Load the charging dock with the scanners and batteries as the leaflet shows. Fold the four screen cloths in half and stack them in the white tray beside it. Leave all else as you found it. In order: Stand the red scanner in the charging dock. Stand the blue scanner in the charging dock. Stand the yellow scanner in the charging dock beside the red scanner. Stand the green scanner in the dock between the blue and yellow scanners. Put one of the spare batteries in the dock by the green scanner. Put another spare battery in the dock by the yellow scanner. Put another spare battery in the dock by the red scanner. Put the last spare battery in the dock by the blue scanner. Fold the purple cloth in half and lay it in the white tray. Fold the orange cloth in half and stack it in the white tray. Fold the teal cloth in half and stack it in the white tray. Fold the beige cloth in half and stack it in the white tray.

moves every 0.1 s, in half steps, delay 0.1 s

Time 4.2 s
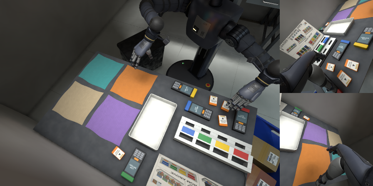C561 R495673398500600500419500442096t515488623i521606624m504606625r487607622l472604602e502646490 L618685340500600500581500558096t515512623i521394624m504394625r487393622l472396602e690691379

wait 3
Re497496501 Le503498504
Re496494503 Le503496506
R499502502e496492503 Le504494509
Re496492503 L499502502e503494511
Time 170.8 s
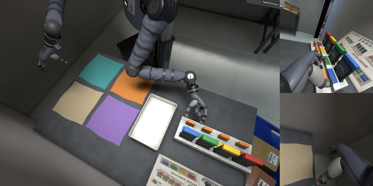C561 R373659384500600500412500452096t515488623i521606624m504606625r487607622l472604602e387606477 L561693317460550423411501546041t515491624i515416625m506456574r490460566l479461560e482669383

L461496513507536492500t500496500i500503500m500500501r499500500l500499500e512506502
L459496512507536492500t500495500i500505500m500500499r500500499e513508505
L460496510507536490500t500500501i500499500m500500501r500499500l500500501e513508505
L459498512507536490500t500501500e513506498
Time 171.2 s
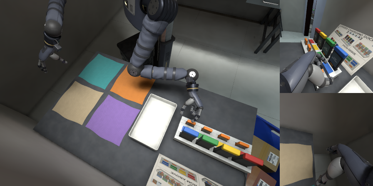C561 R373659384500600500412500452096t515488623i521606624m504606625r487607622l472604602e387606477 L552693320446557438426502567033t515486624i515421625m506456574r490460566l479460559e484670385

L460496510507536492500i500499500e514506503
L460496510508536493500e517512514
L460498510508536493500e517512519
L460498510507536492500r500501500e514508508
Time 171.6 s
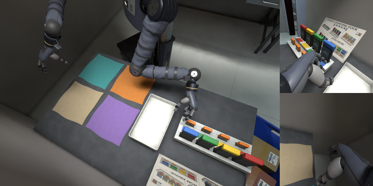C561 R373659384500600500412500452096t515488623i521606624m504606625r487607622l472604602e387606477 L543693323436563457446502584035t515487624i515420625m506456575r490459566l479461560e487672386

L459498509507536492500e510506503
L460498510507534492500e508504498
L460498510503534490500e504502502
L460498510497534489500e498498499
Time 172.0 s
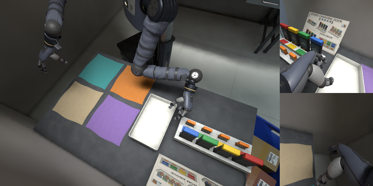C561 R373659384500600500412500452096t515488623i521606624m504606625r487607622l472604602e387606477 L534693326431569477469501595034t515487624i515420625m506456575r490460566l479461560e489673387

L459500512495534488500e492494493
L458498511493534487500e488492489
L459498509493534487500e486492488
L460500510493534487500e487492491
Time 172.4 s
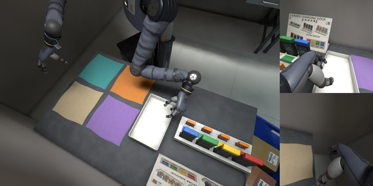C561 R373659384500600500412500452096t515488623i521606624m504606625r487607622l472604602e387606477 L525693329434575491494506600034t515487624i515420625m506456575r490460566l479461560e487672387

L460500510493534487500e493496505
L460502510493534487500e502506526
L460502510493534487500e511514538
L461502513493534487500e514514542
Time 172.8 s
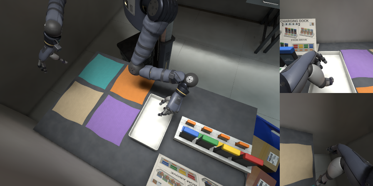C561 R373659384500600500412500452096t515488623i521606624m504606625r487607622l472604602e386606477 L517693332442581504520510597034t515487624i515420625m506456575r490460566l479461560e485672388

L459502512494534490500e515512540
L459504512494534490500e516510538
L459504512492534489500e516510534
L459502512493534487500e515510531
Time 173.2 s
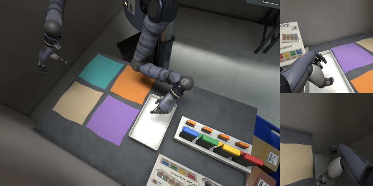C561 R373659384500600500412500452096t515488623i521606624m504606625r487607622l472604602e387606477 L509694335451586514545511588034t515487624i515420625m506456575r490460566l479461560e488675397

L459502512493534487500e516508529
L459504512493532487500e517508527
L461504513492532489500e524510527
L461504513492534489500e531510526
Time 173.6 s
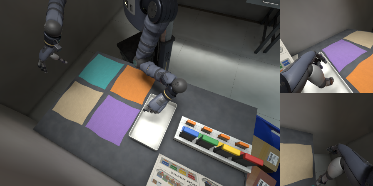C561 R373659384500600500412500452096t515488623i521606624m504606625r487607622l472604602e387606477 L500695337464591520567510574034t515487624i515420625m506456575r490460566l479461560e492676403

L459502512493534487500e537510525
L458504514495534488500e539510521
L458504514495534488500e540510515
L458504514492532489500e540508510
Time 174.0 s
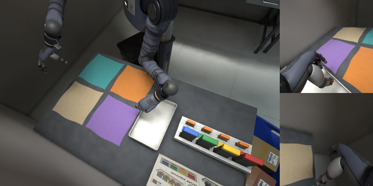C561 R373659384500600500412500452096t515488623i521606624m504606625r487607622l472604602e387606477 L492696340479595523584506554034t515487624i515420625m506456575r490460566l479461560e499679408

L458504514492532489500e542506507
L458502514492534489500e543506501
L460502515492534493500e543504496
L459504516491534500500e541504495
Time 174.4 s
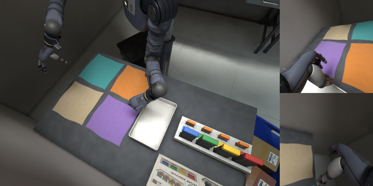C561 R373659384500600500412500452096t515488623i521606624m504606625r487607622l472604602e387606477 L484697343493597521595500531034t515487624i515420625m506456575r490460566l479461560e508680409

L459506516489534503500e541504492
L460506515489534503500e541502488
L460504515490536501500e540500481
L459504516488536500500e538500475
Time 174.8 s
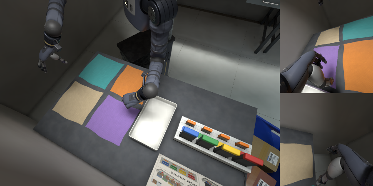C561 R373659384500600500412500452096t515488623i521606624m504606625r487607622l472604602e387606477 L476698346497599516600502509034t515487624i515420625m506456575r490460566l479461560e517681407

L459504516489534503500e538500473
L459504516489534503500e533498468
L459504516490534501500e530494462
L459506516490534501500e527492458
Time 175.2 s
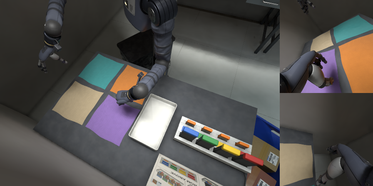C561 R373659384500600500412500452096t515488623i521606624m504606625r487607622l472604602e386606477 L466699350500600507598502479034t515487624i515420625m506456575r490460566l479461560e525681401

L459506516490536501500e523492453
L462504516490534501500e518492455
L476502510493520501500e511494472
hold
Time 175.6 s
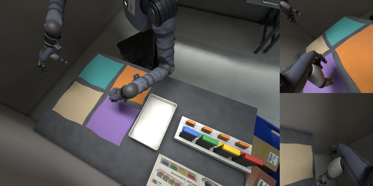C561 R373659384500600500412500452096t515488623i521606624m504606625r487607622l472604602e386606477 L459700352500600501591500458034t515487624i515420625m506456575r490460566l479461560e529679392

hold
hold
L502500501 B501500500
L505500503 B503500500
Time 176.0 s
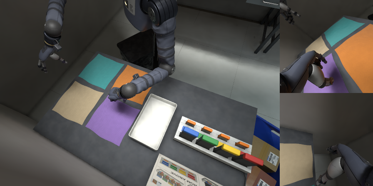C561 R373659384500600500412500452096t515488623i521606624m504606625r487607622l472604602e387606477 L458700353500600500590500455034t515487624i515420625m506456575r490460566l479461560e530679390

L511500506 B506500499
R497500501 L516500509 B509500498
R496500503 L517500511 B512500497
R495500504 L517500514500502500500 B514500496
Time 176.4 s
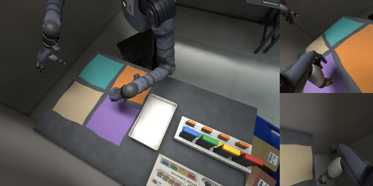C561 R371659382500600500413500451096t515488623i521606624m504606625r487607622l472604602e384606475 L459700353500600500590500456034t515487624i515420625m506456575r490460566l479461560e530679391

R497500505500502500500 L519500515 B514500496
R497500505 L522500514 B513500495
L520500513 B512500496
L518500512 B511500496
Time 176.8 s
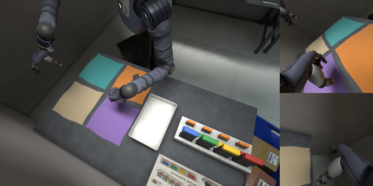C561 R365659380500600500412500452096t515488623i521606624m504606625r487607622l472604602e379606473 L458700353500600500590500455034t515487624i515420625m506456575r490460566l479461560e530678391

R501500498 L514500508 B508500497
L508500502 B504500497
R504500497 L504500500
R507498495500498500500 L506498501 B500500503
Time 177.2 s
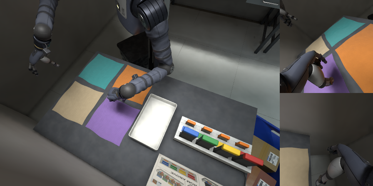C561 R361659380500600500412500453096t515488623i521606624m504606625r487607622l472604602e376606472 L456701353500600500589500454034t515487624i515420625m506456575r490460566l479461560e529678391

R509498491 B500500506
R507500488500498500500 B500500508
R504500489500498500500 L498502499 B500500508
R504500493500498500500 L495500502 B500500509
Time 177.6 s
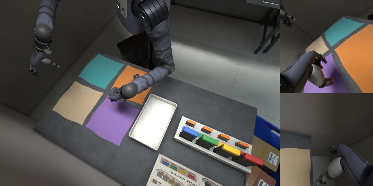C561 R364659376500600500413500451096t515488623i521606624m504606625r487607622l472604602e377606470 L459700353500600500590500456034t515487624i515420625m506456575r490460566l479461560e530678391

R504500497 L490500506500502500500 B500500510
R504500497500498500500 L487498507 B500500512
R503500495 L485500506500504500500 B500500513
R503500495 L484500505502506501500 B500500514
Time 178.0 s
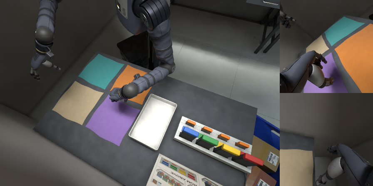C561 R367659371500600500415500447096t515488623i521606624m504606625r487607622l472604602e377606465 L460700352500600500590500457034t515487624i515420625m506456575r490460566l479461560e530678392

R503500495 L482500504500506500500 B500500515
R505500496 L480500507500504500500e480504498 B500500516
R505498496500498500500 L477500508500506500500 B500500517
R505498496 L476500510500506500500 B500500519
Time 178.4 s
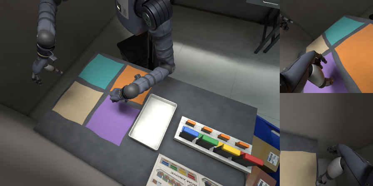C561 R372659364500600500418500443096t515488623i521606624m504606625r487607622l472604602e377606459 L460700352500600500591500458034t515487624i515420625m506456575r490460566l479461560e530678392

R505500496 L475498509500506500500 B500500520
R505500496 L475500509499506502500 B500500521
R502500496500498500500 L472500510499508502500 B499500521
R502500496 L471500512500508500500 B499500522
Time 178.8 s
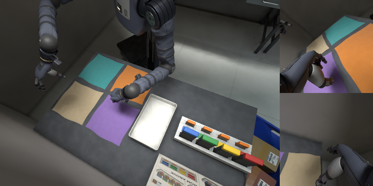C561 R379659356500600500422500437096t515488623i521606624m504606625r487607622l472604602e378606451 L461701352500600500591500459034t515487624i515420625m506456575r490460566l479461560e531679393

R504500497 L469498511500510500500 B500500523
R504500497 L469500511500510500500 B500500524
R502500496 L467500510500508500500 B500500524
R502500496 L466500513500508500500 B500500525
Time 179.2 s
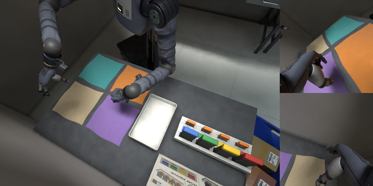C561 R386659348500600500427500432096t515488623i521606624m504606625r487607622l472604602e379606443 L462701351500600500591500458034t515487624i515420625m506456575r490460566l479461560e531679392

L466498513500510500500e472502494 B500500525
R503500499 L466500513502510501500 B500500525
L463500514502510501500 B500500525
L464500512500510500500 B499500525
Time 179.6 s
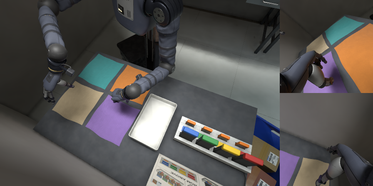C561 R395659339500600500432500426096t515488623i521606624m504606625r487607622l472604602e381606434 L462701351500600500591500459034t515487624i515420625m506456575r490460566l479461560e530680393

L464498512499510502500 B499500525
L463498514499510502500 B500500525
L464498512500510500500 B500500525
L464500512500510500500 B500500524
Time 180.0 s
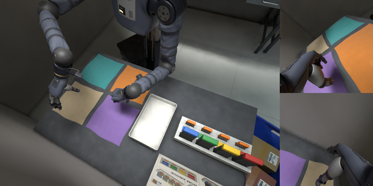C561 R405659332500600500438500422096t515488623i521606624m504606625r487607622l472604602e383606425 L462700351499600500591500459034t515487624i515420625m506456575r490460566l479461560e531680393

R497500501 L464500512500508500500 B500500524
R498498504 L466500513500508500500 B500500523
R498498504 L466500513500510500500 B500500522
R496500503 L466500513500510500500e472498496 B500500521
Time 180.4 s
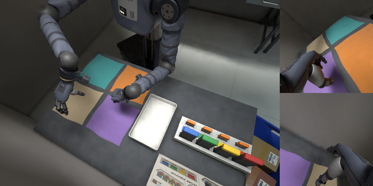C561 R413659326500600500444500417096t515488623i521606624m504606625r487607622l472604602e385606417 L462700351500600500591500459034t515487624i515420625m506456575r490460566l479461560e530679393

R495500502 L466498511500508500500 B500500520
R494500503 L469500511500508500500 B499500519
R495500504 L470500509499508502500 B499500518
R496500503500502500500 L472500510499508502500 B500500517
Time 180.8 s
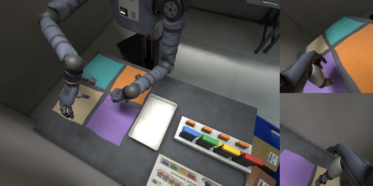C561 R420659322500600500449500414096t515488623i521606624m504606625r487607622l472604602e387605411 L461701352500600500591500458034t515487624i515420625m506456575r490460566l479461560e529679394

R496500503 L474498511500508500500 B500500516
R495500502 L475500509500506500500 B500500514
R494500503500502500500 L477500508500506500500 B500500513
R494498503 L479500509500506500500 B500500512
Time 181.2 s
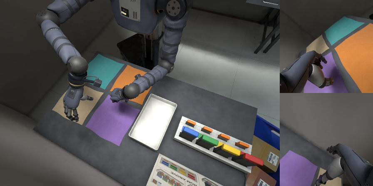C561 R425659319500600500451500413096t515488623i521606624m504606625r487607622l472604602e389605407 L461700352500600500591500458034t515487624i515420625m506456575r490460566l479461560e529678394

R494500503 L480498507500506500500 B500500510
R495500504 L483498507 B500500508
R493500505500502500500 L485500506500504500500 B500500507
R493500505 L488500505500504500500 B500500506
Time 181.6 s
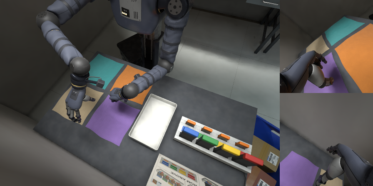C561 R428659318500600500454500411096t515488623i521606624m504606625r487607622l472604602e389605404 L459700352500600500590500457034t515487624i515420625m506456575r490460566l479461560e528677394

R494500503 L489500503 B500500504
R494500503500502500500 L491500504500502500500
R491500504 L494500503
R491498504 L495500502500502500500
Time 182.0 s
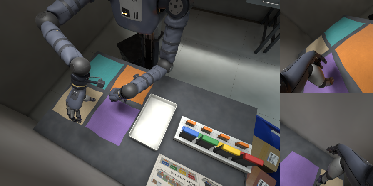C561 R428659318500600500453500412096t515488623i521606624m504606625r487607622l472604602e389605403 L458700353500600500590500456034t515487624i515420625m506456575r490460566l479461560e527677394

hold
R499500502 L497498501
hold
hold
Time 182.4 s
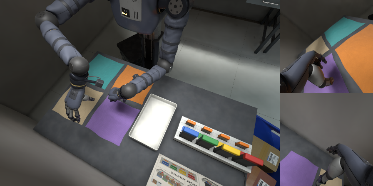C561 R427659318500600500453500412096t515488623i521606624m504606625r487607622l472604602e388605404 L458700353500600500590500455034t515487624i515420625m506456575r490460566l479461560e527677394

hold
R497500501 L499500502
R496500503 L497500501 B500500503
R494500503500502500500 L495500502500502500500 B500500506
R494500503 L495500502 B500500510
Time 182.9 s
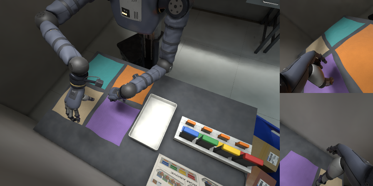C561 R427659319500600500453500412096t515488623i521606624m504606625r487607622l472604602e388605404 L457700353500600500590500456034t515487624i515420625m506456575r490460566l479461560e527677394

R490500506500502500500 L494500503500502500500 B500500513
R485500508500504500500 L488500505500504500500 B500500516
R478498511 L483500507500504500500 B500500518
R473498512500506500500 L480500507500506500500 B500500520
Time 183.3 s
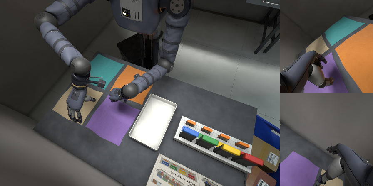C561 R429659318500600500454500411096t515488623i521606624m504606625r487607622l472604602e388605402 L459700352500600500590500457034t515487624i515420625m506456575r490460566l479461560e528677394

R468500517500506500500 L477500508500506500500 B500500521
R465500518500508500500 L474498511500508500500 B500500522
R461500517500508500500 L471498512500508500500 B500500523
R461500517500508500500 L469500511500508500500 B500500523
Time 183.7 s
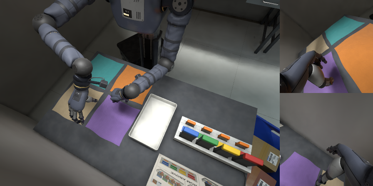C561 R432659316500600500456500410096t515488623i521606624m504606625r487607622l472604602e387605398 L461700352500600500591500458034t515487624i515420625m506456575r490460566l479461560e529676395

R460500519500508500500 L469500511500508500500 B500500522
R459500521500508500500 L469500511499508502500 B500500521
R459500521500508500500 L469500511499508502500 B500500519
R460500519502508501500 L471500512500508500500 B500500517
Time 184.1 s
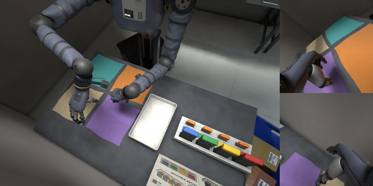C561 R432659316500600500456500410096t515488623i521606624m504606625r487607622l472604602e385605396 L461700351500600500591500459034t515487624i515420625m506456575r490460566l479461560e529675396

R464500517502508501500 L472498510500508500500 B500500515
R467498514500506500500 L476498507500506500500 B500500512
R473498512500506500500 L480500507500506500500 B500500509
R475500512 L485500508 B500500505
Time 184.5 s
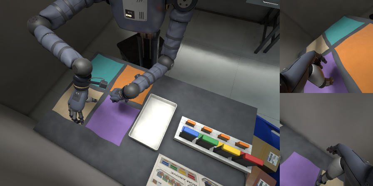C561 R431659316500600500456500410096t515488623i521606624m504606625r487607622l472604602e383604395 L460700352500600500591500458034t515487624i515420625m506456575r490460566l479461560e528673396

R481500510500504500500 L485500506500504500500
R486500508500504500500 L488500505
R490500506 L491500504500502500500
R494500503 L495500502
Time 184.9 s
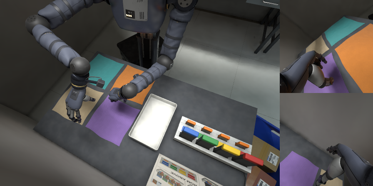C561 R428659318500600500453500411096t515488623i521606624m504606625r487607622l472604602e381604396 L458700353500600500590500456034t515487624i515420625m506456575r490460566l479461560e527673396

Le494500503
hold
L502500501
hold
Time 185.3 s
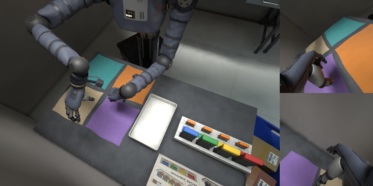C561 R427659318500600500453500412096t515488623i521606624m504606625r487607622l472604602e380604397 L457700353500600500590500456034t515487624i515420625m506456575r490460566l479461560e526673396

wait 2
Le517498486
Le542494464
Le557488449
L501500498e560482444
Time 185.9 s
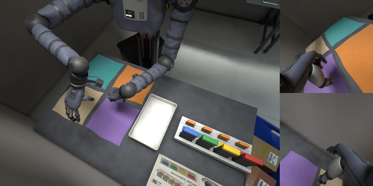C561 R427659319500600500453500412096t515488623i521606624m504606625r487607622l472604602e380604397 L457700353501600499590499456034t515487624i515420625m506456575r490460566l479461560e530672393

Le557476442
Le554470443
Le549464443
Le545458443
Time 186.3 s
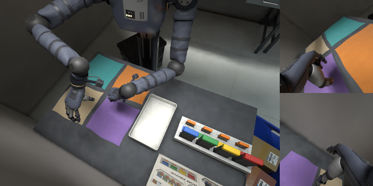C561 R427659318500600500453500412096t515488623i521606624m504606625r487607622l472604602e380604397 L457700353501600499590499456034t515487624i515420625m506456575r490460566l479461560e542667380

Le540454444
Le534450446
Le528448449
Le517462464
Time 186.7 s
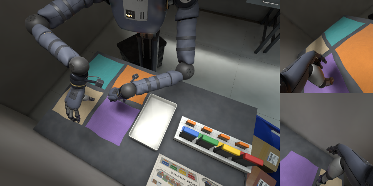C561 R427659318500600500453500412096t515488623i521606624m504606625r487607622l472604602e380604397 L457700353501600499590499456034t515487624i515420625m506456575r490460566l479461560e550657368

hold
hold
L501500503
hold
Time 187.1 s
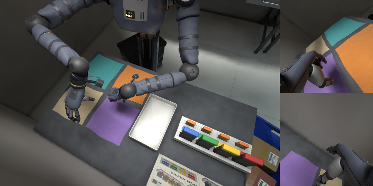C561 R427659318500600500453500412096t515488623i521606624m504606625r487607622l472604602e380604397 L457700353500600500590500456034t515487624i515420625m506456575r490460566l479461560e552653364

hold
R496500503 L497500501 B500500502
R494500503500502500500 L495500502500502500500 B500500505
R493500505 L494500503 B500500509
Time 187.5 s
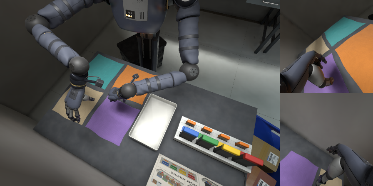C561 R427659318500600500453500412096t515488623i521606624m504606625r487607622l472604602e380604397 L457700353500600500590500456034t515487624i515420625m506456575r490460566l479461560e552653364

R491500504500502500500 L494500503500502500500 B500500512
R487500507500502500500 L491500504500502500500 B500500515
R481500510500504500500 L485498506500504500500 B500500517
R474500513500506500500 L480498507500506500500 B500500519
